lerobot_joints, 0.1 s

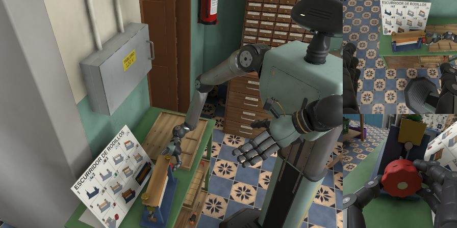R joints 13 51 -89 51 64 41 153, 438 -367 71, 73 66 -16, 67 -67 31, 49, tips 0 -31 144, 23 28 145, 0 36 146, -23 27 145. L joints 102 62 -54 142 -71 17 -143, 414 87 622, 40 -61 -68, -85 -53 -2, 126, tips 0 76 145, 23 -74 147, 0 -74 147, -23 -74 147. Torso joints 941. Base. Camera 890 468 1195, -39 -67 -63, -85 53 -3
{"right_j1.pos": 13.0, "right_j2.pos": 51.3, "right_j3.pos": -89.4, "right_j4.pos": 51.3, "right_j5.pos": 63.7, "right_j6.pos": 41.4, "right_j7.pos": 153.2, "right_grip.pos": 39, "right_thumb_x.pos": 0.0, "right_thumb_y.pos": -30.6, "right_thumb_z.pos": 143.7, "right_index_x.pos": 23.0, "right_index_y.pos": 28.2, "right_index_z.pos": 145.0, "right_middle_x.pos": 0.0, "right_middle_y.pos": 35.9, "right_middle_z.pos": 146.3, "right_ring_x.pos": -23.0, "right_ring_y.pos": 26.6, "right_ring_z.pos": 145.5, "left_j1.pos": 102.4, "left_j2.pos": 61.8, "left_j3.pos": -53.6, "left_j4.pos": 141.5, "left_j5.pos": -70.9, "left_j6.pos": 16.8, "left_j7.pos": -142.9, "left_grip.pos": 100, "left_thumb_x.pos": 0.0, "left_thumb_y.pos": 75.8, "left_thumb_z.pos": 144.9, "left_index_x.pos": 23.0, "left_index_y.pos": -74.1, "left_index_z.pos": 146.5, "left_middle_x.pos": 0.0, "left_middle_y.pos": -74.1, "left_middle_z.pos": 146.5, "left_ring_x.pos": -23.0, "left_ring_y.pos": -74.1, "left_ring_z.pos": 146.5, "t1.pos": 940.7, "forward.pos": 0.0, "left.pos": 0.0, "turn_left.pos": 0.0}

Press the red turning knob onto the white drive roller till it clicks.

{"right_j1.pos": 14.8, "right_j2.pos": 51.1, "right_j3.pos": -90.4, "right_j4.pos": 52.7, "right_j5.pos": 61.7, "right_j6.pos": 40.5, "right_j7.pos": 151.7, "right_grip.pos": 27, "right_thumb_x.pos": 0.0, "right_thumb_y.pos": -2.6, "right_thumb_z.pos": 133.7, "right_index_x.pos": 23.0, "right_index_y.pos": 16.1, "right_index_z.pos": 143.0, "right_middle_x.pos": 0.0, "right_middle_y.pos": 16.9, "right_middle_z.pos": 142.3, "right_ring_x.pos": -23.0, "right_ring_y.pos": 14.7, "right_ring_z.pos": 143.2, "left_j1.pos": 102.1, "left_j2.pos": 62.2, "left_j3.pos": -53.7, "left_j4.pos": 141.2, "left_j5.pos": -70.7, "left_j6.pos": 16.8, "left_j7.pos": -143.6, "left_grip.pos": 100, "left_thumb_x.pos": 0.0, "left_thumb_y.pos": 75.8, "left_thumb_z.pos": 144.9, "left_index_x.pos": 23.0, "left_index_y.pos": -74.1, "left_index_z.pos": 146.5, "left_middle_x.pos": 0.0, "left_middle_y.pos": -74.1, "left_middle_z.pos": 146.5, "left_ring_x.pos": -23.0, "left_ring_y.pos": -74.1, "left_ring_z.pos": 146.5, "t1.pos": 940.6, "forward.pos": 0.1, "left.pos": 0.1, "turn_left.pos": 0.0}
